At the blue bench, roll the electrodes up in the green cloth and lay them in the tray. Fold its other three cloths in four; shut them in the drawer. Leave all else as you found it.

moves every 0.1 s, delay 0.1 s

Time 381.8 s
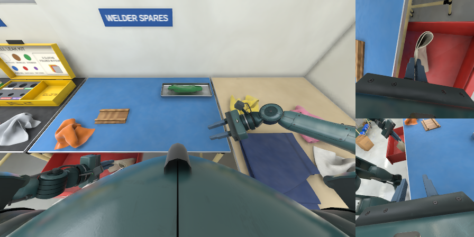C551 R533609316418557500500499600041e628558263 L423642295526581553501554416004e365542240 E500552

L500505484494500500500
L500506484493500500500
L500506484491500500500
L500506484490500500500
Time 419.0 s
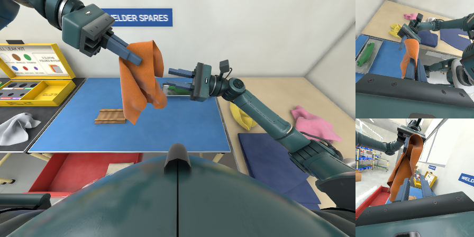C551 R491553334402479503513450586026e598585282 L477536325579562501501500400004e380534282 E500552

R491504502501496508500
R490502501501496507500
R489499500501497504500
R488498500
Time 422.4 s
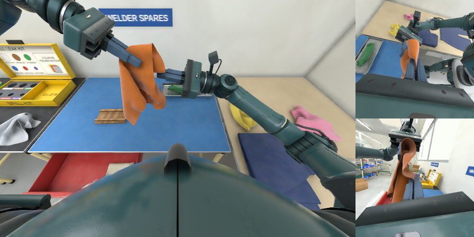C551 R484549334402483506511467594002e596580288 L476538325579561501501500400004e379534281 E500552

R506492499488502491500 L498502501
R505492499488502491500 L498502501
R505492499488502491500 L499503501
R505492499488503491500 L499503501500500499500
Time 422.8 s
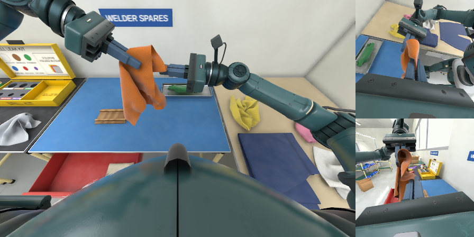C551 R486546333401499511511484598002e607559293 L475539325580560501500500400004e379536280 E500552

R504491499489502490500 L499503500
R504491498491501489500 L498503500
R504491498494499488500 L498503501
R504491498496497487500 L499502501500500499500
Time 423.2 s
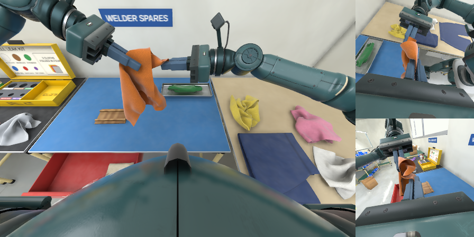C551 R488543333402514512512496599002e610544294 L475540326580559500500500400004e378536280 E500552

R504490498497496485500e495465504 L499502501
R504490498498496485500e494466503 L498503501
R504488498499496485500 L498503501
R504489497499496486500 L498503501499500499500
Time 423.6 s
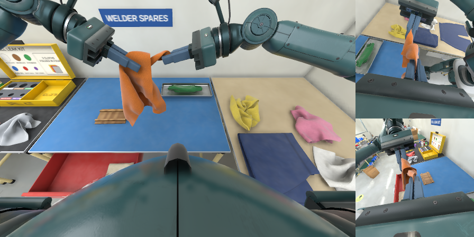C551 R490539332407535507507498600002e608530295 L474541326581558501500500400004e378537279 E500552

R504488498499497487500 L498503500
R504489499498497489500 L498503500
R503491500499498492500
R503493500500498495500 L498503500500500500526
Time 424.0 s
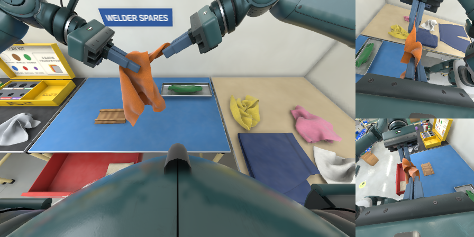C551 R491535331415553501501499600002e604520297 L474542326582557500500500400004e378538279 E500552

R503495500500499498500 L498503500
R502496500
hold
hold
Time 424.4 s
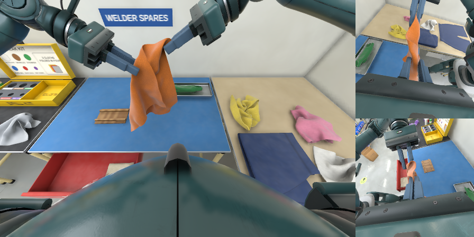C551 R492533331418557500500500600002e603518297 L474543326582557500500500400025e377538278 E500552

hold
hold
hold
L499499500500500500503
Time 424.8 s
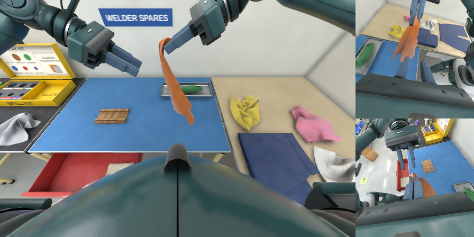C551 R492532331418557500500500600002e603518297 L474543326582557500500500400030e377538278 E500552

R501499500500500497500 L491497500
R502496500500500493500e498494500 L481494501500500500507e493495489
R503493500500500489500e490480500 L471494501
R505491500500500486500e487473499 L467495502
